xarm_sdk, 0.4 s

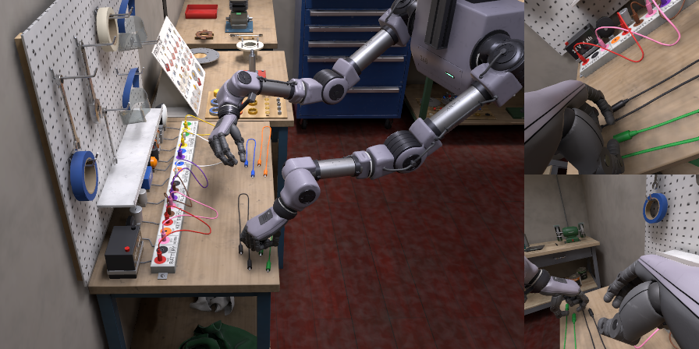R 692 -40 178, -18 68 -71, 87 44 20, 22, tips 15 28 124, 22 65 125, 5 66 125, -11 40 66, -27 38 59. L 703 167 21, -1 1 -100, -98 21 1, 10, tips 15 -29 108, 22 -64 109, 5 -43 74, -11 -40 66, -27 -38 59. Base. Camera 1112 1181 1000, -31 -77 -56, -93 37 0
right.set_servo_cartesian([691.6, -40.1, 178.4, 164.0, -42.4, 127.9])
right.set_gripper_position(197)
right.move_thumb(14.9, 28.2, 124.2)
right.move_index(22.1, 65.2, 125.2)
right.move_middle(5.0, 65.6, 125.0)
right.move_ring(-11.3, 40.0, 65.7)
right.move_little(-27.0, 37.5, 59.3)
left.set_servo_cartesian([703.1, 166.9, 21.0, 179.4, 0.2, -102.0])
left.set_gripper_position(88)
left.move_thumb(15.1, -28.8, 108.5)
left.move_index(22.4, -64.1, 109.4)
left.move_middle(5.0, -43.4, 73.8)
left.move_ring(-11.3, -40.0, 65.8)
left.move_little(-27.1, -37.8, 59.1)
base.move(0.0, 0.0, 0.0)

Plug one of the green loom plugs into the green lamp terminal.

right.set_servo_cartesian([691.7, -40.0, 178.5, 163.9, -42.4, 127.9])
right.set_gripper_position(199)
right.move_thumb(14.9, 28.3, 124.2)
right.move_index(22.3, 65.1, 125.2)
right.move_middle(5.0, 66.4, 125.1)
right.move_ring(-11.5, 39.9, 65.7)
right.move_little(-26.5, 37.3, 58.8)
left.set_servo_cartesian([704.0, 168.0, -3.0, 179.6, 0.2, -102.0])
left.set_gripper_position(91)
left.move_thumb(15.0, -28.9, 108.5)
left.move_index(22.7, -63.6, 109.4)
left.move_middle(5.0, -43.4, 73.9)
left.move_ring(-11.5, -40.5, 65.7)
left.move_little(-27.2, -37.8, 59.2)
base.move(0.1, 0.1, 0.0)
